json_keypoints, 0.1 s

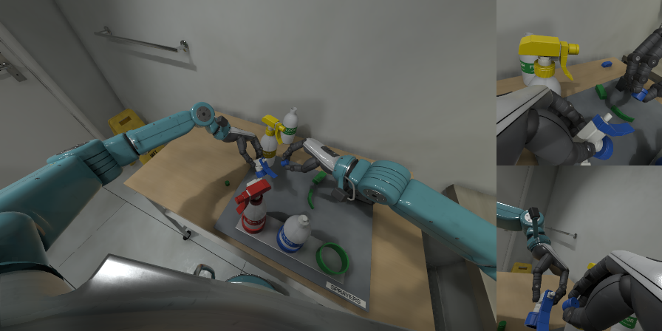R 453 -36 1026, 13 64 -76, 78 41 47, 9, tips 15 32 124, 20 57 126, 4 54 125. L 481 60 970, -53 -53 -66, -81 54 22, 13, tips 15 -32 124, 21 -60 125, 4 -59 126. Base. Camera 128 15 1398, 61 12 -78, 20 -98 0
{"right": {"points": [437.9, -112.7, 1117.4, 441.9, -41.7, 1019.7, 464.2, -30.1, 1033.2], "thumb": [15.0, 31.9, 124.1], "index": [20.5, 57.4, 125.6], "middle": [4.4, 53.6, 124.7]}, "left": {"points": [544.9, 123.7, 1049.6, 467.9, 68.7, 974.0, 494.5, 51.1, 966.8], "thumb": [14.9, -32.0, 124.2], "index": [21.2, -59.9, 124.8], "middle": [4.1, -59.5, 125.5]}, "base": [0.0, 0.0, 0.000]}

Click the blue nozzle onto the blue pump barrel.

{"right": {"points": [443.8, -85.8, 1115.6, 455.8, -7.4, 1025.0, 472.0, -1.0, 1034.9], "thumb": [16.8, 47.3, 119.2], "index": [19.9, 45.0, 121.1], "middle": [3.9, 50.5, 123.1]}, "left": {"points": [545.2, 124.1, 1049.7, 473.2, 65.7, 972.8, 489.7, 54.7, 968.3], "thumb": [15.7, -48.7, 118.5], "index": [20.5, -49.1, 121.1], "middle": [3.9, -52.9, 122.3]}}
